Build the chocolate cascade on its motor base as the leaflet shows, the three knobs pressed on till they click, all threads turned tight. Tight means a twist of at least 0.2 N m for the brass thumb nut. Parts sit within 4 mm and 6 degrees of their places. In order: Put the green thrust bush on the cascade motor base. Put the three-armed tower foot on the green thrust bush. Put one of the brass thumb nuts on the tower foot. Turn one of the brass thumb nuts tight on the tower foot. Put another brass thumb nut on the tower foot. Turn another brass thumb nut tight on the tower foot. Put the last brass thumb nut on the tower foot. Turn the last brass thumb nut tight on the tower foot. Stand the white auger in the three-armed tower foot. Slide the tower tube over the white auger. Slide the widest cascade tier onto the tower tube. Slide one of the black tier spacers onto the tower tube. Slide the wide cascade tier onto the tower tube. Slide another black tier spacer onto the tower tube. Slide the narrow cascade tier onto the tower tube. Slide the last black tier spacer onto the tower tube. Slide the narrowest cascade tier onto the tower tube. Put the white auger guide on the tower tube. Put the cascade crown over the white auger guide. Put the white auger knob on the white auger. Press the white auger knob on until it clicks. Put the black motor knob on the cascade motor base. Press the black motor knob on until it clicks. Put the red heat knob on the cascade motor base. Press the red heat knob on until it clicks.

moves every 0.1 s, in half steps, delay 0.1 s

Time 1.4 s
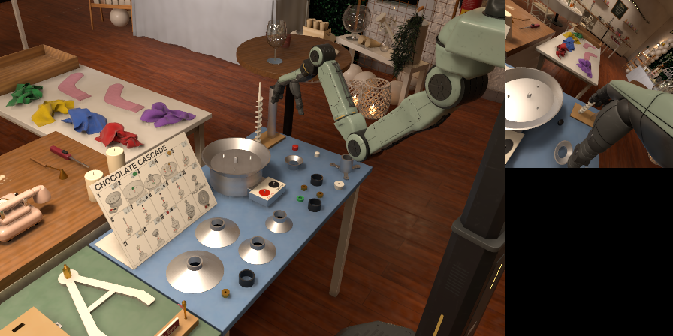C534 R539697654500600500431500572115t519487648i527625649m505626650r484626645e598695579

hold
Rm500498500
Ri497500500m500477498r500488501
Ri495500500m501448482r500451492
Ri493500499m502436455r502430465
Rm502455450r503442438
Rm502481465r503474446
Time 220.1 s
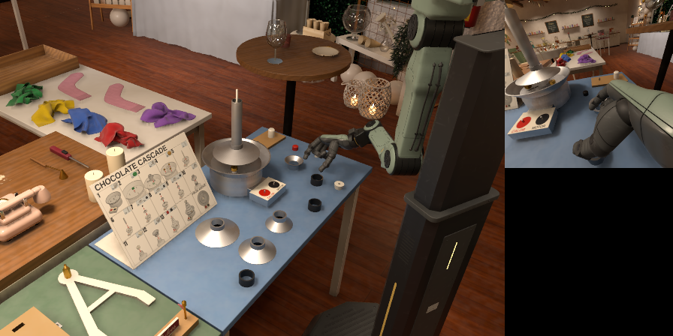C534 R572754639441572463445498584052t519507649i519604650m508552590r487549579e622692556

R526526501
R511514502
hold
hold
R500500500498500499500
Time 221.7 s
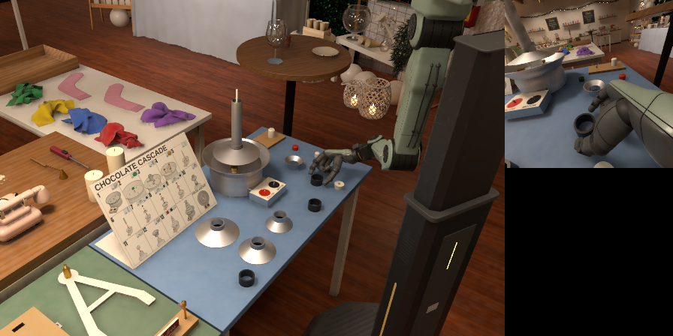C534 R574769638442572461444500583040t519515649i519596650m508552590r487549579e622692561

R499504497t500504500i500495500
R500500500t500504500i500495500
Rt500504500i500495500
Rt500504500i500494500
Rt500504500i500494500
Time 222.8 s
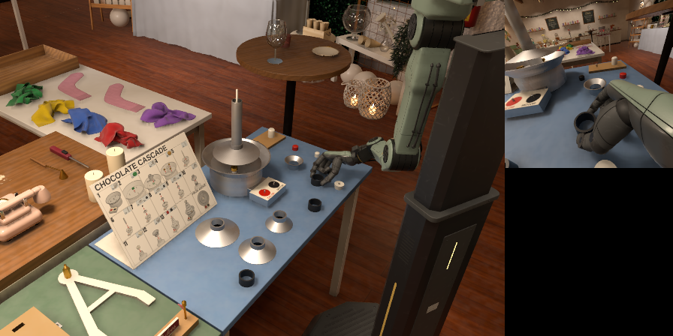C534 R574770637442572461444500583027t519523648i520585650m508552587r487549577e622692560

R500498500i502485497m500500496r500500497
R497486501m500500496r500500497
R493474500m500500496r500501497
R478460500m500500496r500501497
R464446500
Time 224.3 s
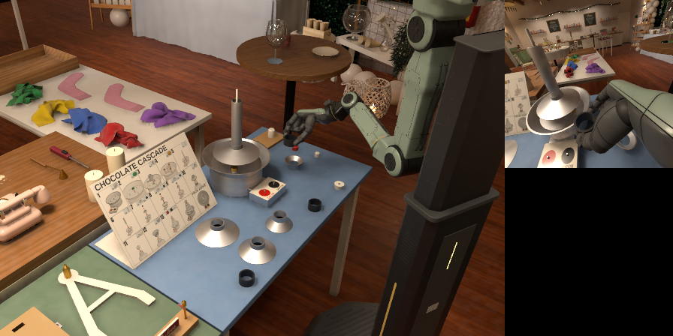C534 R540718636443572462444500583027t519523649i520585650m508554576r487552567e622692555

R446408497
R446408497
R446408497
R446408497
R445408496
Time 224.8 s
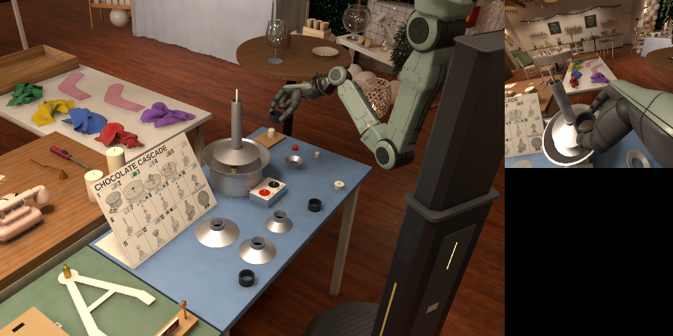C534 R525693635443572462445500583027t519523649i520585650m508554576r487552567e616691566

R445408496
R442410497500500500500
R438414499
R430420500
R424432501
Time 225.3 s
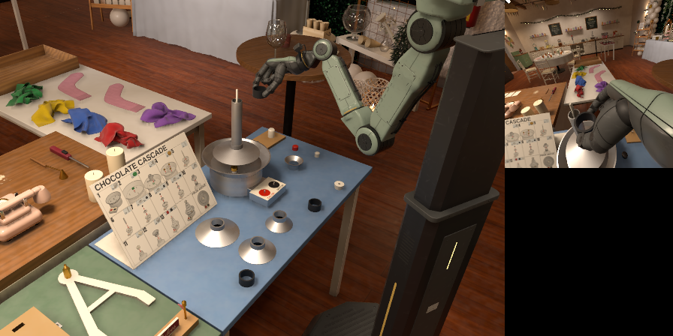C534 R508669635443572462445500583027t519523649i520585650m508554576r487552567e601686582

R421454502
R426478505
R451504505
R473526504
R492544502
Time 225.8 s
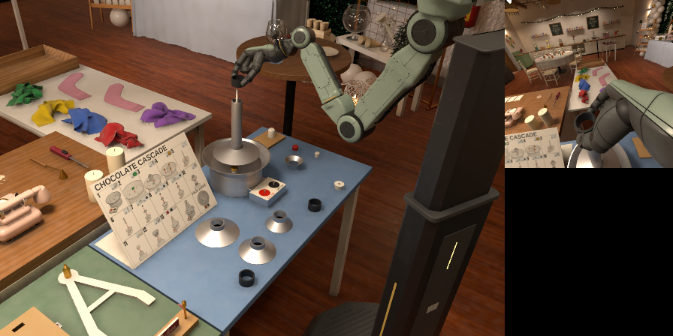C534 R492664636443573461444500583027t519523649i520585650m508554576r487552567e590681588

R500554500
R503552499
R502542501
R502524501
hold
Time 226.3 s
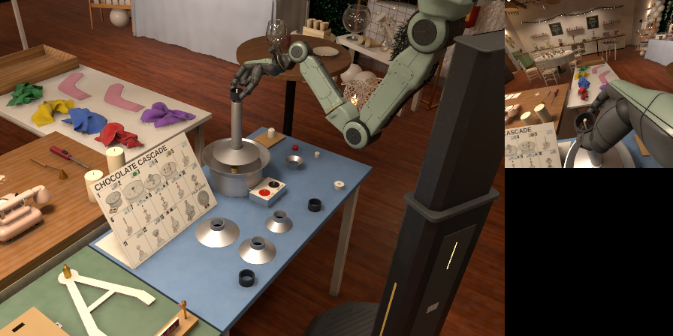C534 R492677636443572461444500583027t519523649i520585650m508554576r487552567e595684583

hold
hold
R500500500
R500504500
R501508498t499516497
R503510499
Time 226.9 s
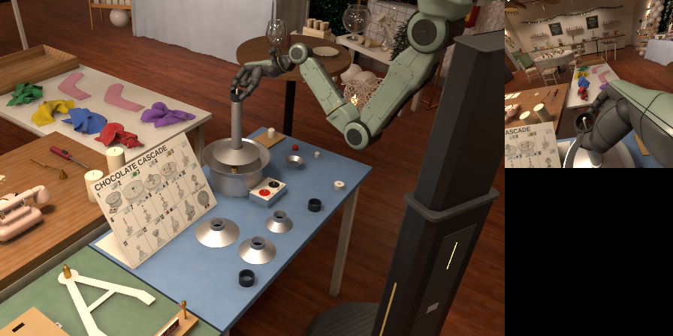C534 R492678636443572462444500583027t519523649i520585650m508554576r487552567e596685582

R502512501
R500512500
R500512500
R500508500t502515497
hold
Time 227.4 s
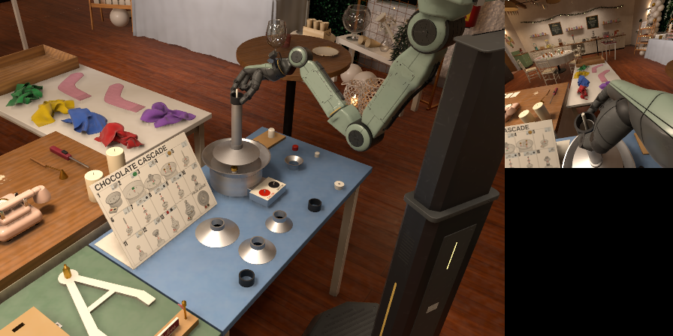C534 R492681636443572462444500583027t518523649i520586650m508554576r487552567e597685581

hold
hold
R500518500
R500540500
R501558498
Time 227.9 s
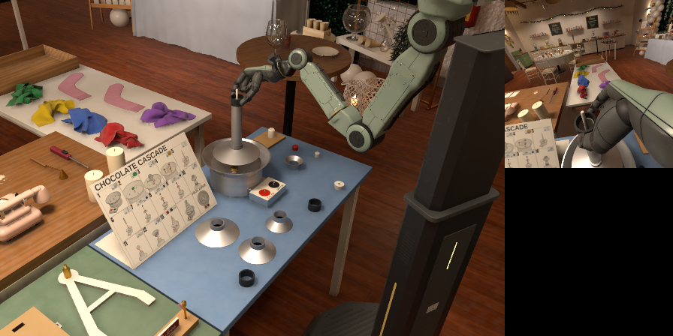C534 R492685636443572462444500583027t518523648i520585650m508554576r487552567e598686580

R501568498
R500572500497502501500
R500572500
R500572500
R501572498
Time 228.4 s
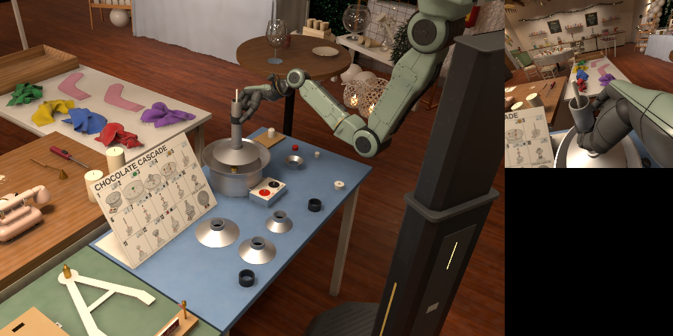C534 R492704636442572461445501583027t518523648i520585650m508554576r487552567e602688575

R501572498
R500568500
R500556500
R501544498
R503530499
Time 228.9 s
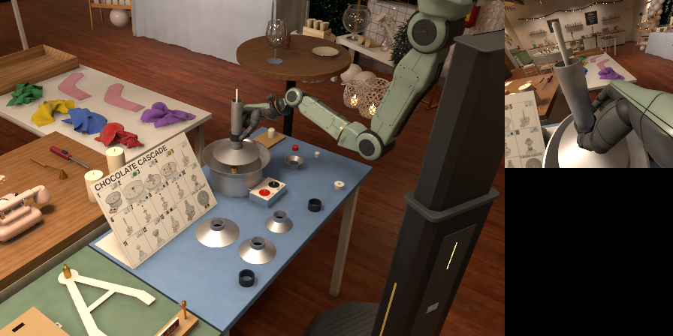C534 R492721635442572461445501583027t518523648i520585650m508554576r487552567e604689573

R500518500
R500508500
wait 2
Rt501508499i501492499
Rt500499500i500499500
Ri500501500
hold
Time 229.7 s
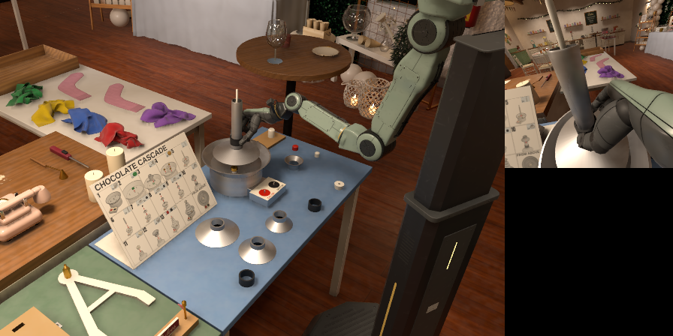C534 R492723635442572461445501584029t518522649i519586650m508554576r487552567e605689573

Rt500499500i500501500
Ri500501500
Rt500495500i500505500m500500501r500500501
Rt501493500i500509500m500499506r500498506
Rt501491500i500511500m500500507r500497508
Rt501490500i500511500m500500507r500497508
Ri500508500m500500507r500499506
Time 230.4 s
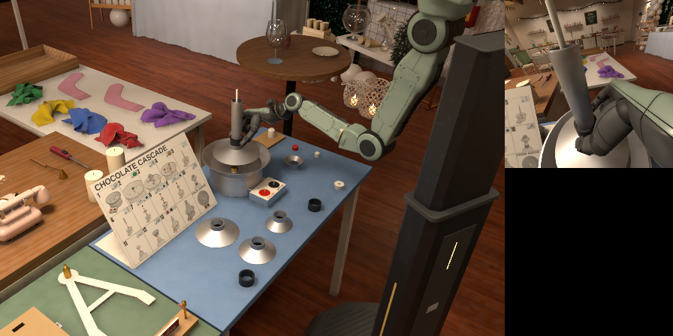C534 R492724635442572461445501584044t519513649i519598650m508553582r487549574e605689573

Rt500496500m500499506r500500504
Rr500500503
hold
Rr500500501
hold
R505494503
R512484508
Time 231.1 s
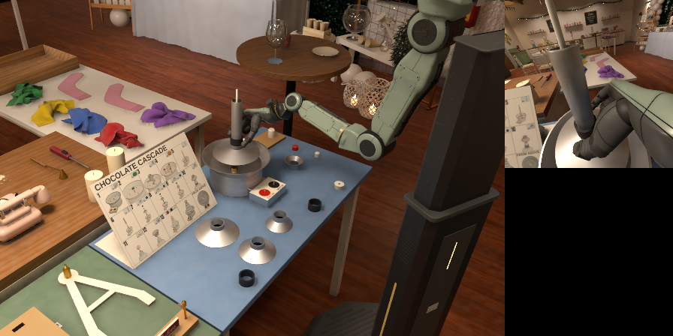C534 R492724635442572461445501584052t519507649i519604650m508552589r487548580e605689573

R518478512
R520476514
R521476512
R523476513
R532482503500498500500
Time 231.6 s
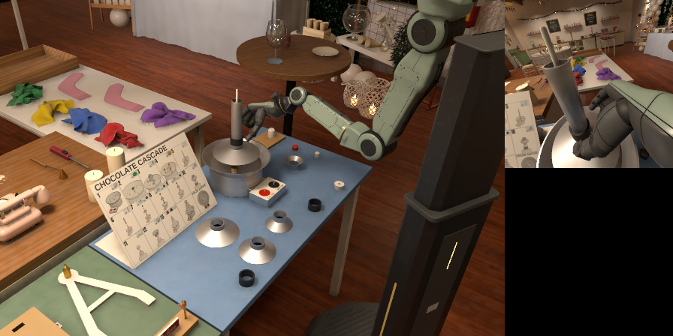C534 R497717639442572461445501584052t519507649i519604650m508552589r487548580e606689573

R548492487501496498500
R558502465501494498500
R562512445503490499500
R547522428503486499500
R520530417501482498500
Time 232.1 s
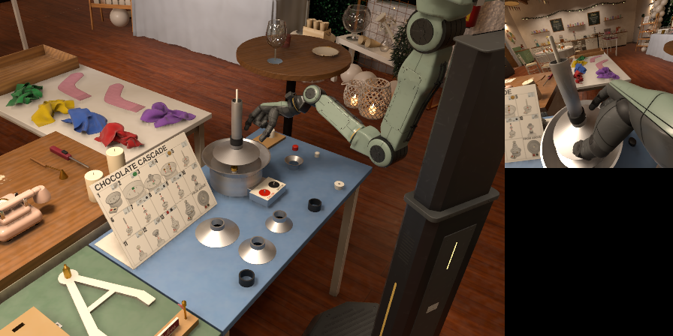C534 R511717630445573460441500580052t519507649i519604650m508552589r487548580e617692562

R492534412501480498500
R470536412501478498500
R457536410498478499500
R450536413498478499500
R445536417500478500500
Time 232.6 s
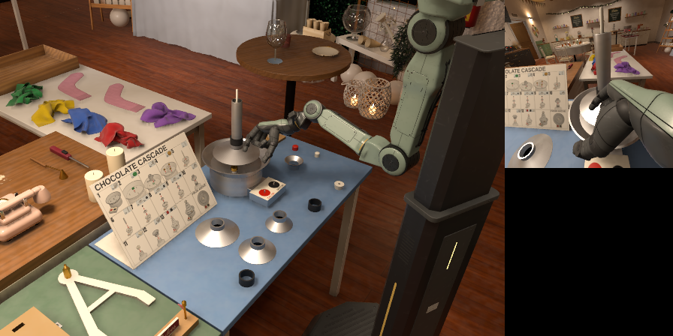C534 R507726608454574452428500569052t519507649i519604650m508552589r487548580e620692557

R443536417500480500500
R441538419499482502500
R443540420499484502500
R445544421497484501500
R445546421496486502500
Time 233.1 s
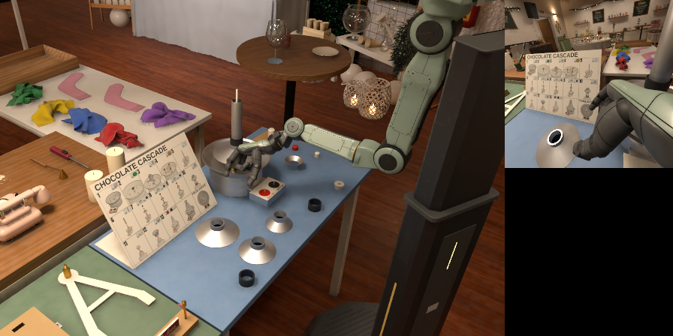C534 R493737585464574444416500554052t519507649i519604650m508552589r487548580e615692559

R450552427498488503500
R458556437498490503500
R469552453
R481542470499498502500
R490526486
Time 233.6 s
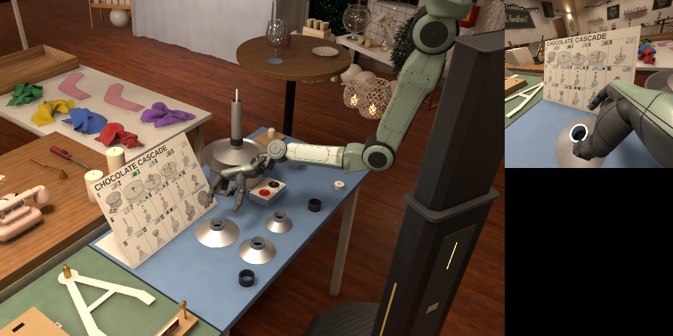C534 R481751566469573438411500545052t519507649i519604650m508552589r487548580e605690561

R498512496500500500500
hold
hold
R495512497t500503500i500498500
R492526490t500506500i500495500
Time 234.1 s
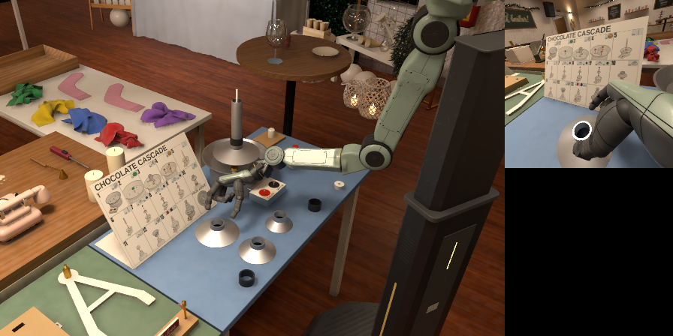C534 R480754564469572438410500544052t519507649i519604650m508552589r487548580e603690562

R492536487
R492538487t500505500i500495500
R493534488t500505500i500495500
R496524492i500495500
R499514494500502500500t500504500i500495500
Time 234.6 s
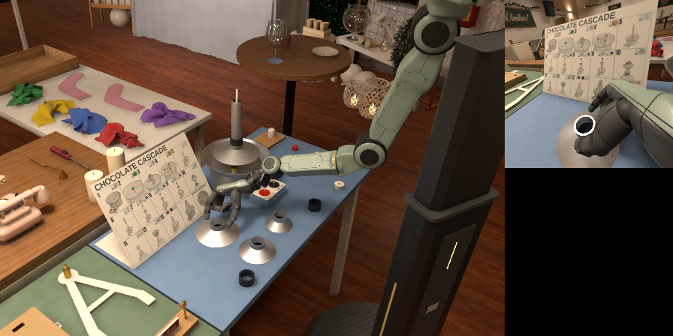C534 R477764561469572438410500544040t519515649i519596650m508552589r487548580e597689563

Rt500504500i500495500
Rt500504500i500495500
Rt500504500i500495500
Rt500504500i500495500
Rt500504500i500495500
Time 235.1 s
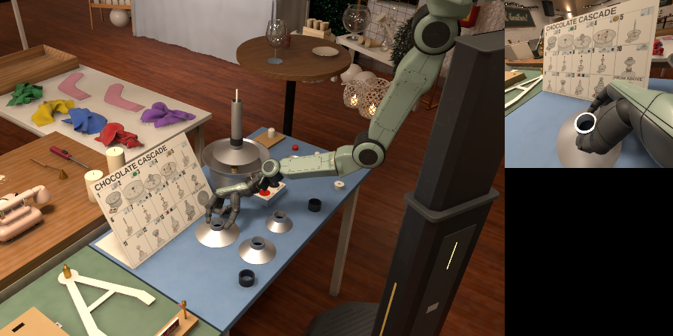C534 R477765560469572438411500545030t519521649i520589650m508552589r487548580e597689563

Rt500504500i500498500
Ri501495499
Rt501513498i502485497m500500497r500501497
Rt502523495i503476494m500500496r500500496
Rt502525494i503475493
Rt503526494i504474493m500500496r500500497
R499498502m500500496r500500497
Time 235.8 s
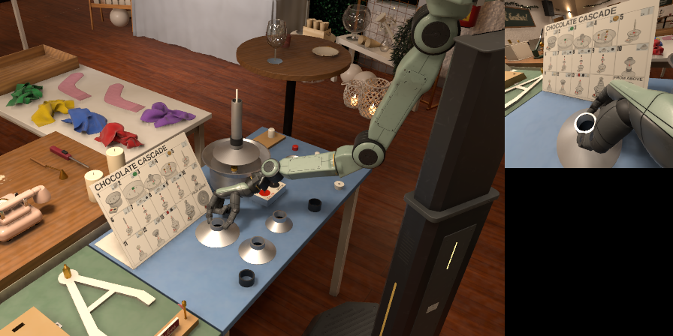C534 R477765560469572438411500545026t519524649i520585650m508552586r487548576e597689563

R499486502m500500496r500500497
R499472504m500500496r500501497
R500456514m500500496r500501497
R500440529
R499422540m500501497r500501497
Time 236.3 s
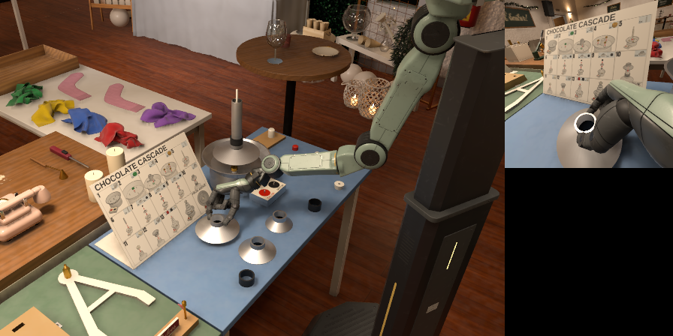C534 R477758562469572438411500545026t519524649i520585650m508553578r487550571e600689562

R499412548
R499406548
R500402546m500501499r500502498
R501400544
R501398542
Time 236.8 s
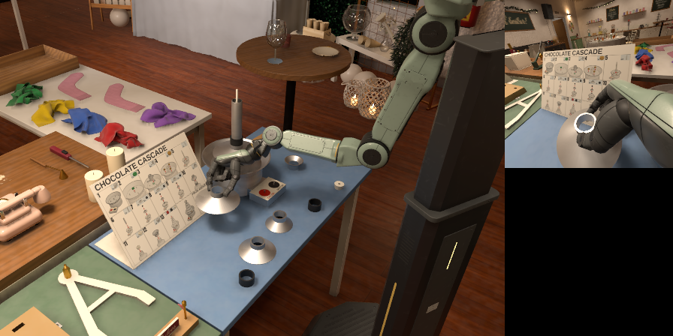C534 R477733575469572439411500545026t519524649i520585650m508554576r486552567e602689565

R501398537
R501398537
R502396536
R502396536
R504396537
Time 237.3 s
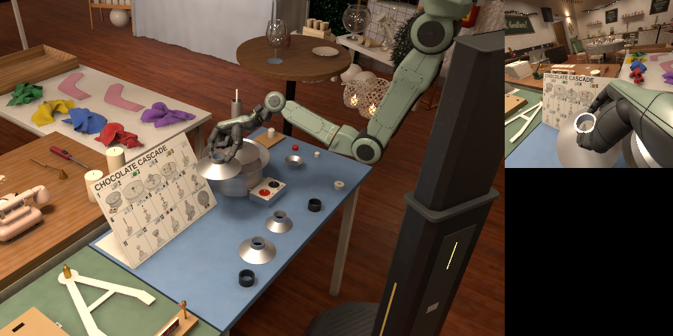C534 R478706585469572439411500545027t519524649i520585650m508554576r486552567e596688570

R506398538
R506398541
R507398543
R509402547
R511406551
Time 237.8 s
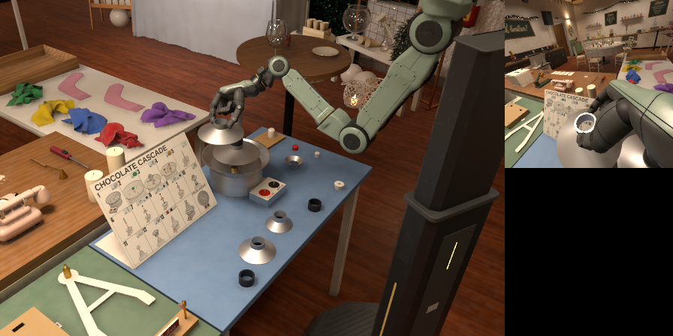C534 R480678596469572439411500545027t519524649i520585650m508554576r486552567e587682580

R516412562
R519422571
R523440583
R526460593500498500500
R528480597
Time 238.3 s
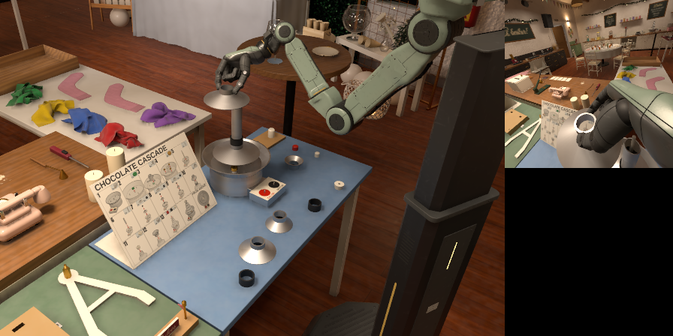C534 R484659613469572438411500545027t519524649i520585650m508554576r486552567e580675593

R531498594
R526510576
R519516554500500500500
R508530527
R503546507
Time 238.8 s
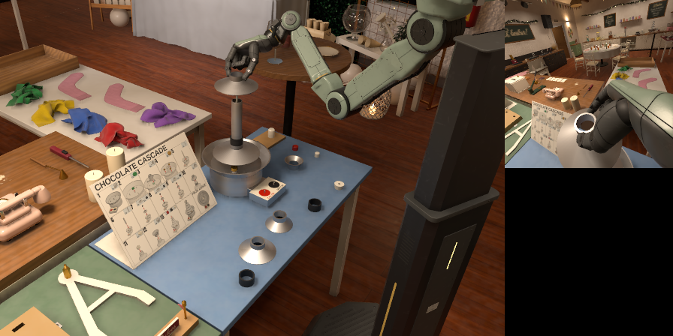C534 R491659635469572438410500544027t519524649i520585650m508554576r486552567e582669605

R499556497
R499558497
R500552500
R500538500
R500520500
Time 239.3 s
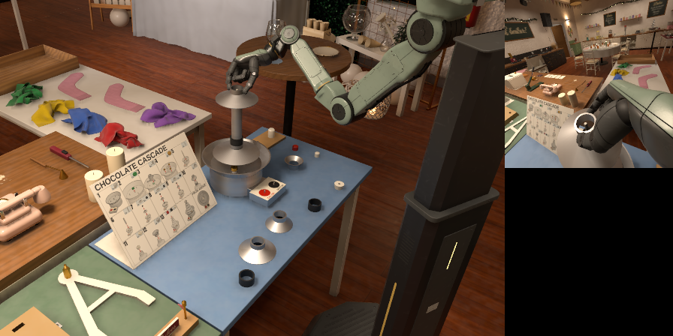C534 R491673636469572438410500544027t519524649i520585650m508554576r486552567e585673601

hold
hold
hold
R503502499
R503506499
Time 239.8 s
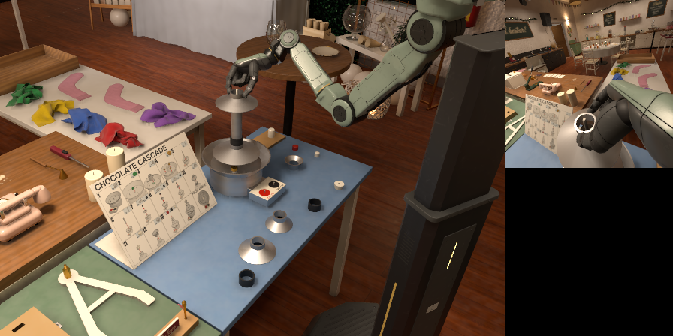C534 R491676636469572438410500544027t519524649i520585650m508554576r486552567e586674600

R501508498
R501508498498500499500
R501508498
R500508500
R500508500
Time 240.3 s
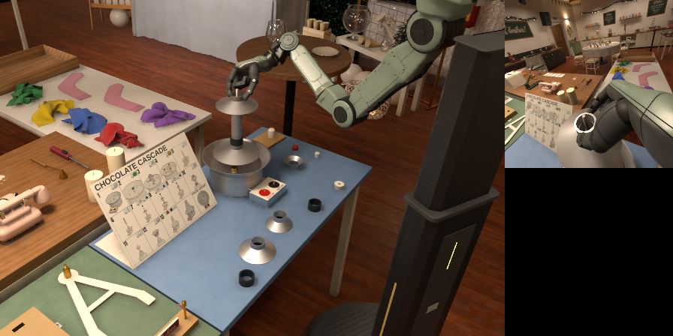C534 R491679636470572437410501544027t519524649i520585650m508554576r486552567e587675600

R501508498
hold
hold
hold
hold
R502520501
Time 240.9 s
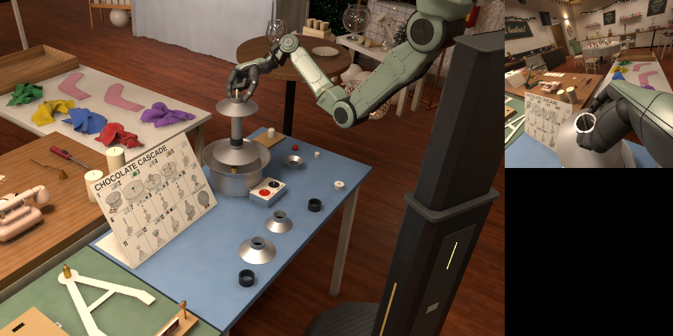C534 R491680636470572437410501544027t519524649i520585650m508554576r486552567e587675599

R502542501
R500558500
R499566502
R499574502
R499572502
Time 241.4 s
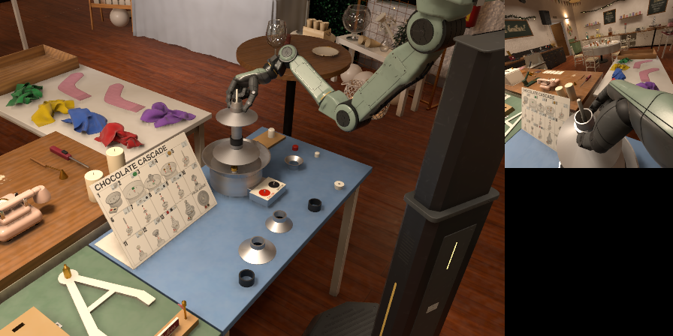C534 R491694636470572437410501544027t519524649i520585650m508554576r486552567e589677596

R500572500
R500570500502500501500
R500560500
R500544500
R502528501
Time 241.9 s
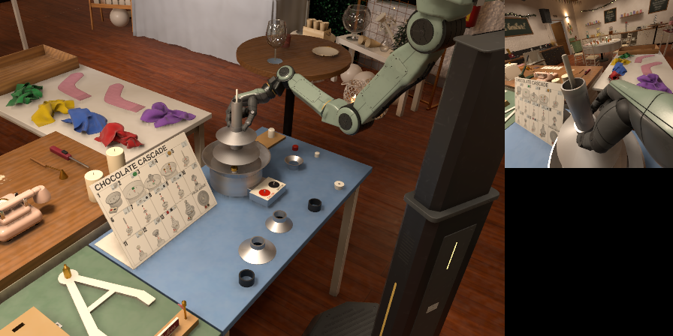C534 R491713636470572437410500544027t519524649i520585650m508554576r486552567e590678595

R502516501
R500508500
hold
hold
hold
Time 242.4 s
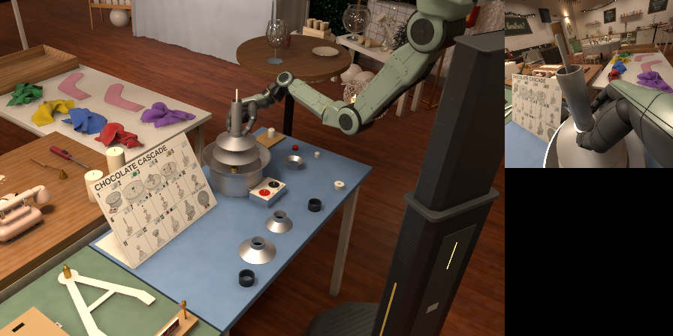C534 R491716636470572438410500544027t520523649i520585650m508554576r486552567e591678595

Rt501514498i502487498
Rt499500500i500500501
Rt500499500i500501500
hold
Rt500499500i500500499
Ri500501500
Rt500496500i500505500m500500501r500500501
Rt500492500i500510500m500499506r500498505
Rt500490500i500511500m500499507r500496508
R500500500t500490500i500511500m500500507r500497508
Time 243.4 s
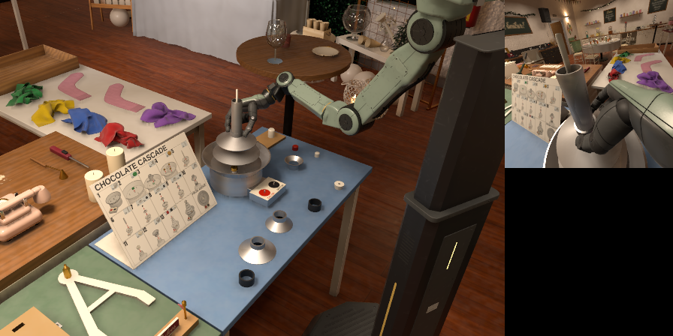C534 R491716636470572437410500544039t520516649i520594650m508553579r487551570e591679595

Ri500508500m500500507r500499506
Rm500499506r500500505
Rm500499504
Rm500499502
hold
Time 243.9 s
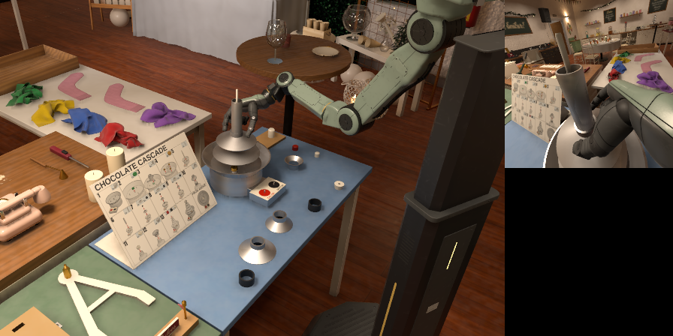C534 R491716636470572438410500544051t519507649i520604650m508552589r487549579e591679595

hold
R502494504
R508484513
R511478520
R510476521
R511478522
R515480520
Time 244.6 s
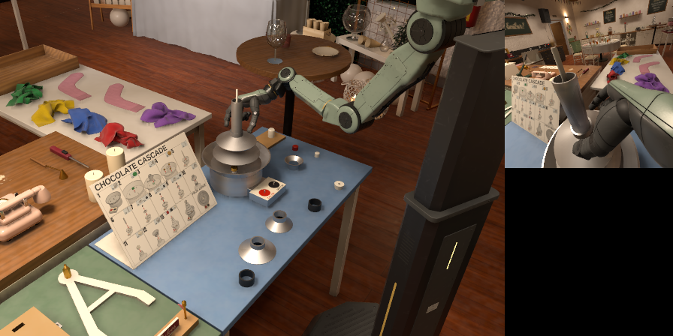C534 R493711640469572438410500544051t520507649i520604650m508552589r487549579e591677598

R528488516500498500500
R550500512502494501500
R572512508501492503500
R588522502501490503500
R594532494502486501500
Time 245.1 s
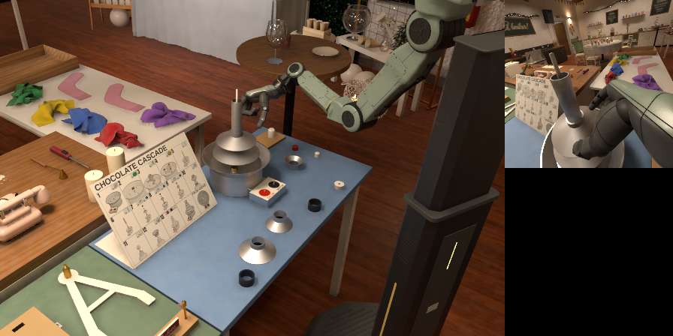C534 R506711644471572437408499540051t520507649i520604650m508552589r487549579e598680597

R593538484500484500500
R588544470500482500500
R578550456500482500500
R569554445498482499500
R563556439498480499500
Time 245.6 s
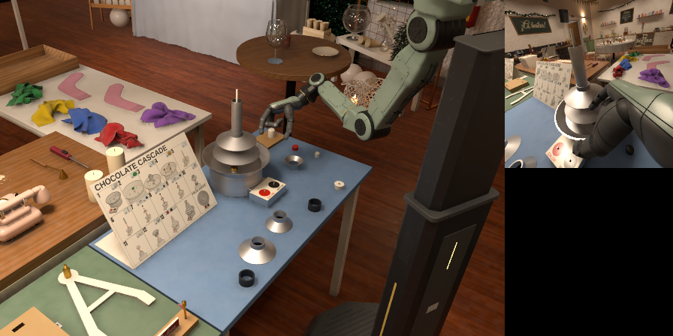C534 R528721638479573435404497528051t520507649i520604650m508552589r487549579e606684592

R558558436498480499500
R554560435498482499500
R554562435499482497500
R556562436499482497500
R559560438499484497500
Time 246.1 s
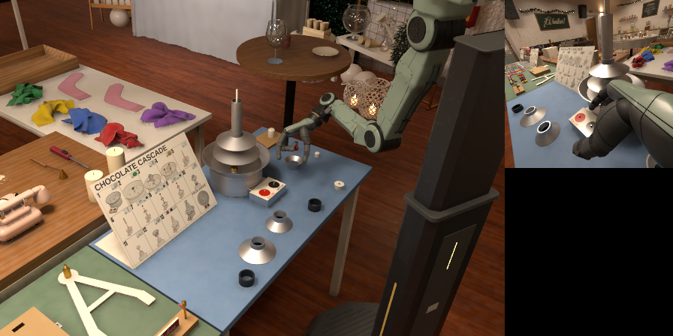C534 R547739619492572431401498510051t520507649i520604650m508552589r487549579e613689578

R559560441499484497500
R557558445499484497500
R554554452499486497500
R542546463499488497500
R526534476
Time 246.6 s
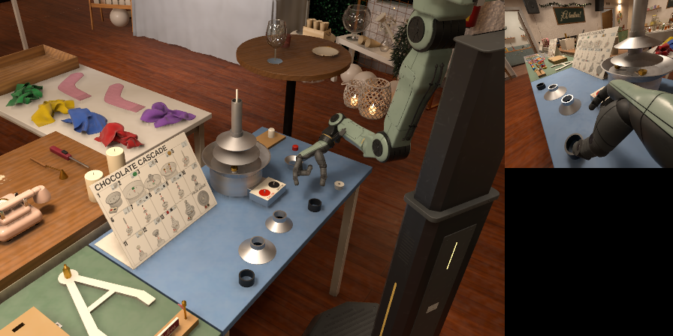C534 R563755604502572431400500497051t520507649i520604650m508552589r487549579e617691570

R513522485500496500500
R505510493
hold
hold
hold
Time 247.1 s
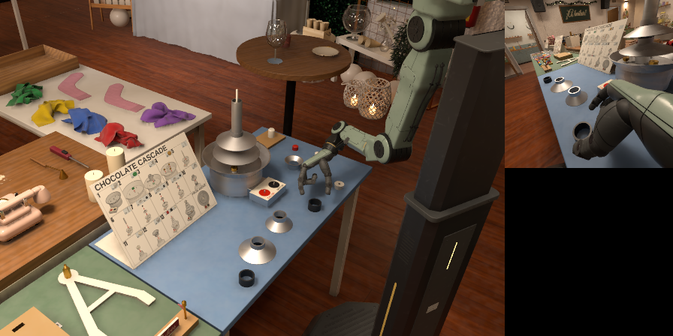C534 R565759601504572431400500494051t520507649i520604650m508552589r487549579e617691570

R501512496t500503500i500496500
R501528491t500504500i500495500
R502536487t500504500i500495500
R503538485501500498500t500504500i500495500
R502534487t500504500i500495500
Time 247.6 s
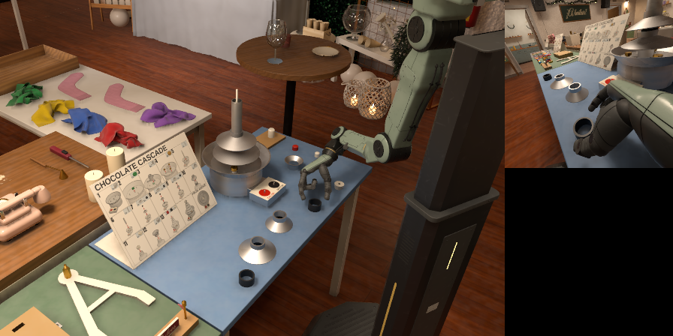C534 R566765599504572430400500494045t520511649i520599650m508552589r487549579e617691570

R501526488t500504500i500495500
R499514494t500504500i500495500
Rt500504500i500495500
Rt500504500i500495500
Rt500504500i500495500
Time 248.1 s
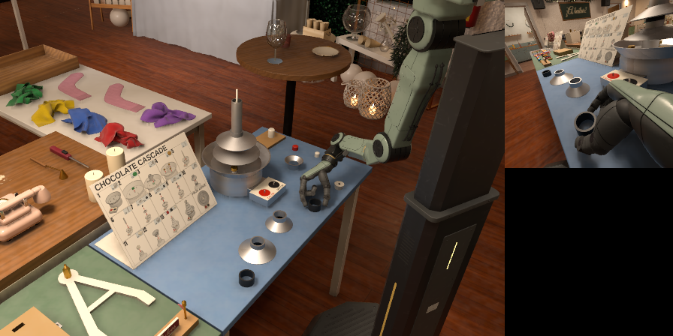C534 R566770597505572431400501494034t519518649i520590650m508552589r487549579e617691571

Rt500504500i500495500
Rt500504500i500495500
Rt500505500i500495500
Rt500502500i500498500
Rt501508499i501492499m500500498r500500498
Rt501514497i502487497m500500496r500500496
Rt501515497i502485496
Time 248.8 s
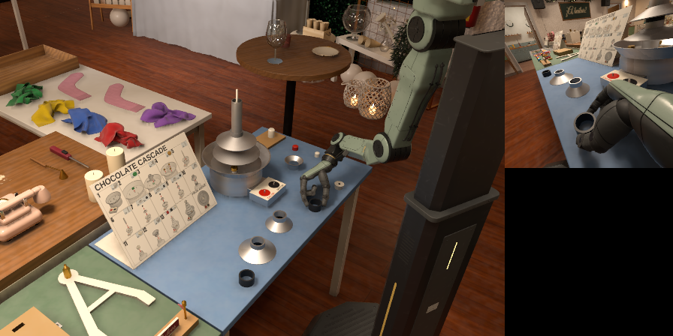C534 R566770597505572431400501494027t520523649i520585650m508552587r487549577e617691571

Rt501517497i502483496m500500496r500500496
R500498500m500500496r500500497
R500486500m500500496r500500497
R499470502m500500496r500501497
R487450508500502500500
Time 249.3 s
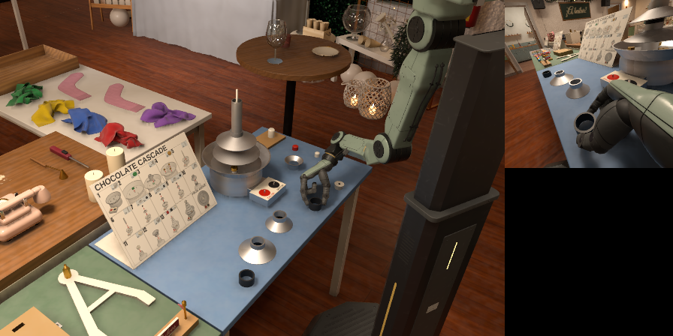C534 R566768597505572431400501494026t519523649i520584650m508552581r487549573e617691570

R473434515m500500496r500501497
R459422521500504500500
R449416526497506501500m500501498r500501497
R444412529497504501500
R443412531497504501500m500502499r500502498
